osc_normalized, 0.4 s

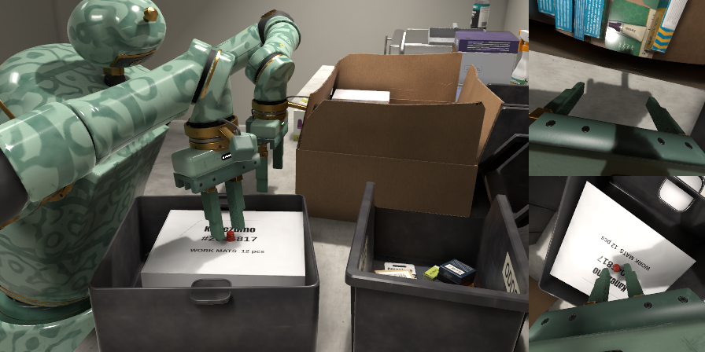R 509 -219 114, 11 -1 -99, -52 -85 -5, 26. L 486 100 57, 0 0 -100, 0 -100 0, 110. Camera 730 -807 458, -25 88 -40, 96 27 -1

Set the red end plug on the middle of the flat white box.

[0.027, 0.007, 0.365, 0.002, -0.115, -0.001, -0.51, 0.000, 0.000, 0.000, 0.000, 0.000, 0.000, -1.00]
